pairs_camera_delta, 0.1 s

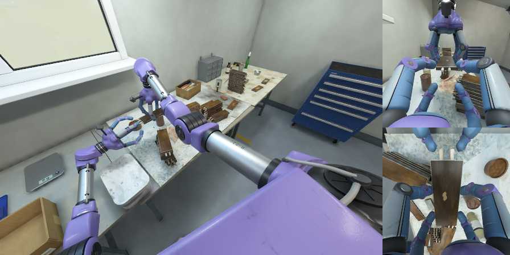R -225 -91 808, 0 73 69, -2 -69 73, 86, tips 0 -53 178, 53 2 178, 2 53 178, -53 -1 178. L -324 -9 743, 68 -57 46, 47 -14 -87, 74, tips 0 47 179, 47 0 179, 0 -47 179, -47 0 179. Head -26 44. Camera 734, 0 -73 -69

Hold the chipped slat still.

R: position x=+0 y=+0 z=+0 rotation rx=+0.1 ry=-0.3 rz=+0.1 grip=-15 thumb thumb_x=+0 thumb_y=+11 thumb_z=-3 index index_x=-17 index_y=-11 index_z=-5 middle middle_x=-9 middle_y=-15 middle_z=-4 ring ring_x=+15 ring_y=+10 ring_z=-4 | L: position x=+0 y=+0 z=+0 thumb thumb_x=+0 thumb_y=+0 thumb_z=+1 index index_x=+0 index_y=+0 index_z=+0 middle middle_x=+0 middle_y=+0 middle_z=+0 ring ring_x=+0 ring_y=+0 ring_z=+0
